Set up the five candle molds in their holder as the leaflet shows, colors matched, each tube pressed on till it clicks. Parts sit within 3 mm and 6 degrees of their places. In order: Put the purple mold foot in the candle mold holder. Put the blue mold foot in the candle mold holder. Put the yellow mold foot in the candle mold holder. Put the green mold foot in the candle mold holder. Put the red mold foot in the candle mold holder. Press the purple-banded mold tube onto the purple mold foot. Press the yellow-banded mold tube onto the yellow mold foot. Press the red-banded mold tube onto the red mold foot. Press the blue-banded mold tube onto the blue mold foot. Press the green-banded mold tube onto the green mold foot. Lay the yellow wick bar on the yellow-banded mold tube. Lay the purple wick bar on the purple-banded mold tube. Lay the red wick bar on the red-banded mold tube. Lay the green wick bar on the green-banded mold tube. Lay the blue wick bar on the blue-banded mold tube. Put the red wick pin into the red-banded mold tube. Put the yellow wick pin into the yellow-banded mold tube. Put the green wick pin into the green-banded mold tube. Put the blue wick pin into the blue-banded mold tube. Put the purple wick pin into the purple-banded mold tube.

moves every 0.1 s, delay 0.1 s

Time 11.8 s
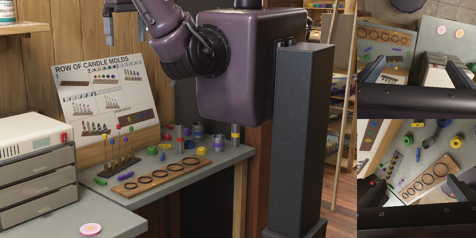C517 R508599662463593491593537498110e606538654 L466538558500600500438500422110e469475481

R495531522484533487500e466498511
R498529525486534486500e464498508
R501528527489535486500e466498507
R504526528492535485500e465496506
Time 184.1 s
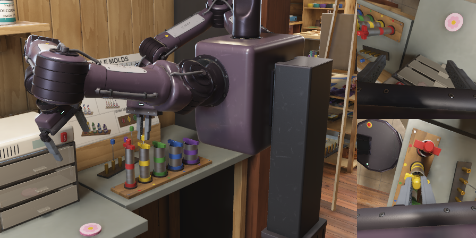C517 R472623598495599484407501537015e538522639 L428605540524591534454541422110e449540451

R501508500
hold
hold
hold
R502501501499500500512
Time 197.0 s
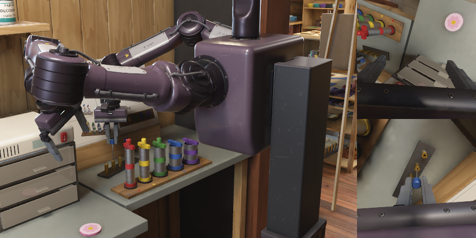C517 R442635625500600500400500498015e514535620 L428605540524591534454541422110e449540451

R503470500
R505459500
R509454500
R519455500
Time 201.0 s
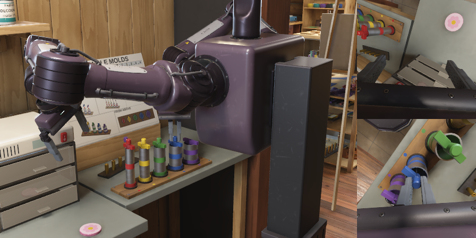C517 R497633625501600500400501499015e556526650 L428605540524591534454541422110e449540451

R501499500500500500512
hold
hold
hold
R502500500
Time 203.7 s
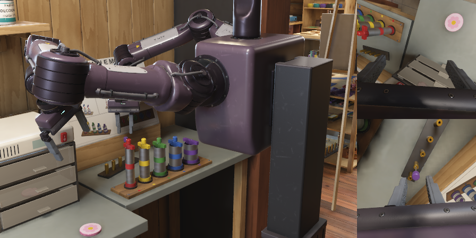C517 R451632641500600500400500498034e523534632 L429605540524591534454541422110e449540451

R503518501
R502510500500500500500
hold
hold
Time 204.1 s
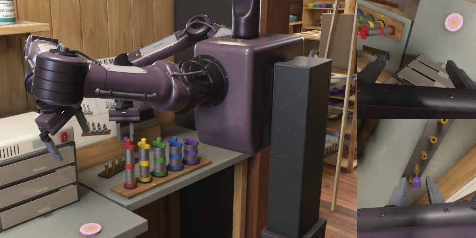C517 R451639641500600500400500498034e522539633 L428605540524591534454541422110e449540451

hold
hold
R502500501500500500466
hold
hold
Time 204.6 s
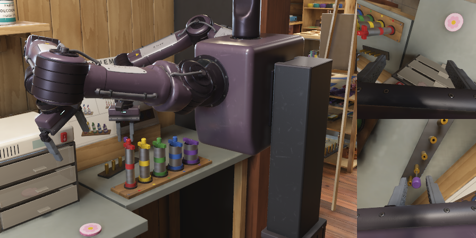C517 R452639641500600500400500498034e522539633 L428605540524591534454541422110e449540451

R502499499
hold
hold
hold
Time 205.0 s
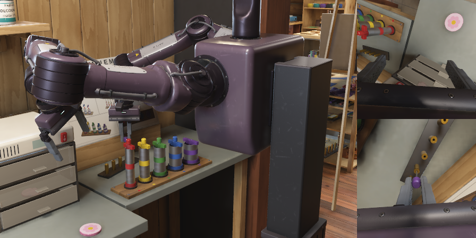C517 R452639641500600500400500498015e522539633 L428605540524591534454541422110e449540451

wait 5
R502485499
R503469499
R507458499
R513455499
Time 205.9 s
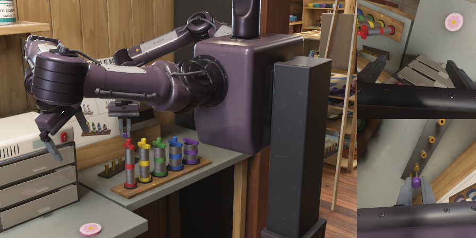C517 R452633641500600500400500498015e523535633 L428605540524591534454541422110e449540451

R525460500
R538469500
R547479499
R551486499
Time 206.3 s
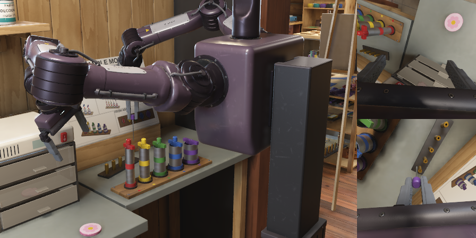C517 R461616640500600500400500498015e535523637 L428605540524591534454541422110e449540451

R553491499
R553494498e542492513
R553497497
R552498498
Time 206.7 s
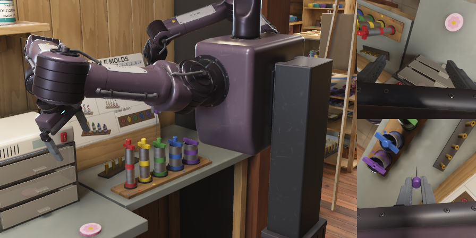C517 R483611640499600500400499498015e555517646 L429605540524591534454541422110e449540451

R551500499500500499500
R547501499
R538504499
R526506499
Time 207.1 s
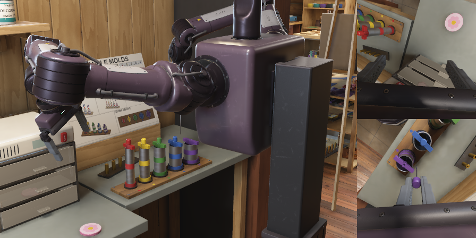C517 R505611639500600500400500498015e576519650 L429605540524591534454541422110e449540451

R514504499
hold
hold
hold
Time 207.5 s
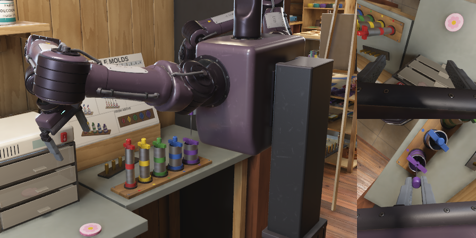C517 R512613639500600500400500498015e582521651 L429605540524591534454541422110e449540451

hold
hold
R501502502499500500500
R501505503497500500500
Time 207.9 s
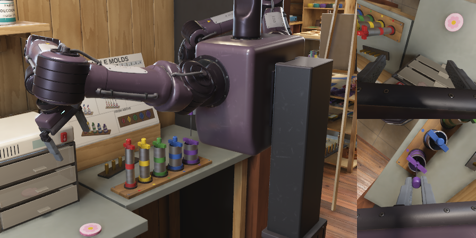C517 R512613639500600500400500498015e582521651 L429605540524591534454541422110e449540451

R501507502
R501508500499500500500
R501508499
R501508499
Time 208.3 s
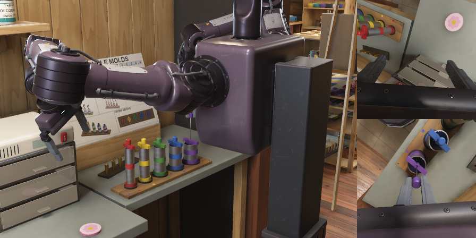C517 R512616640501600497400501498015e581522652 L429605540524591534454541422110e449540451

R502512500
R502517500
R501521500e494514507
R501523500e493515507
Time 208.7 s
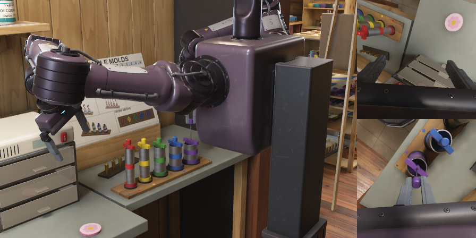C517 R512623640501600497400501498015e580525653 L429605540524591534454541422110e449540451

R501521500500500501500e495516506
R501516500e497517506
R502512500
R502510500
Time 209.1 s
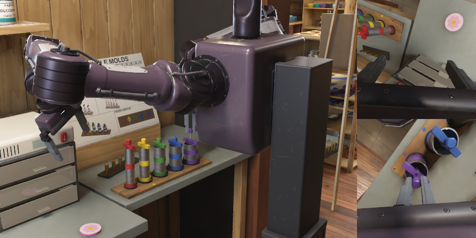C517 R512631640500600497400500498015e578532656 L428605540524591534454541422110e449540451

R501509499
R501508499
R501508500
R501508500
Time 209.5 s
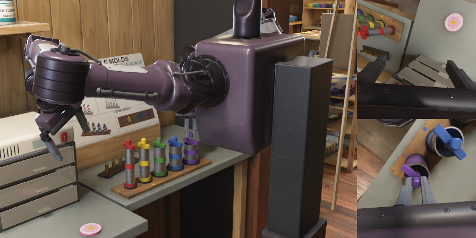C517 R512635640500600497400500498015e577534656 L429605540524591534454541422110e449540451

hold
R501501500
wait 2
R501500500500500500512
hold
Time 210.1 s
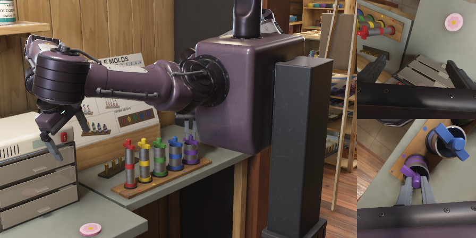C517 R512637640500600497400500498015e577535657 L429605540524591534454541422110e449540451

hold
hold
hold
hold
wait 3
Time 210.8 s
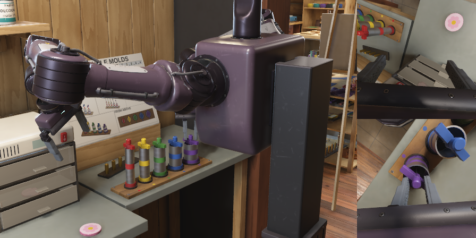C517 R511637640500600497400500498027e576535657 L429605540524591534454541422110e449540451

hold
hold
R500500500
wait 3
R502487500500500500524
R502474500
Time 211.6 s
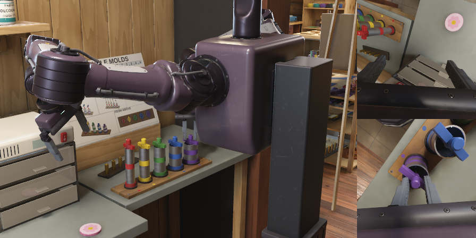C517 R511637640500600497400500498027e576535657 L429605540524591534454541422110e449540451

R501465499
R502463499
R502468500
R501476500
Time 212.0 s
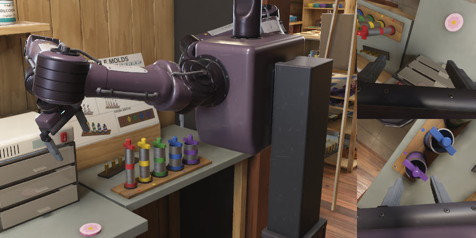C517 R511624640500600497400500498051e580530655 L429605540524591534454541422110e449540451

R501487500
hold
hold
hold
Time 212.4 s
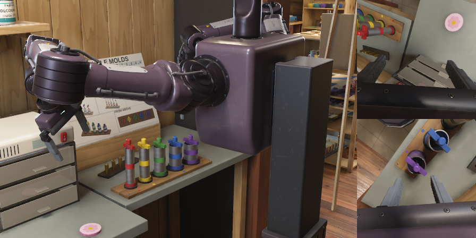C517 R511617640500600497400500498051e582528654 L429605540524591534454541422110e449539451

hold
hold
hold
hold
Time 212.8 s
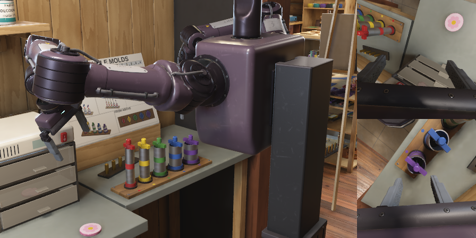C517 R511617640500600497400500498051e582528654 L429605540524591534454541422110e449540451

hold
hold
hold
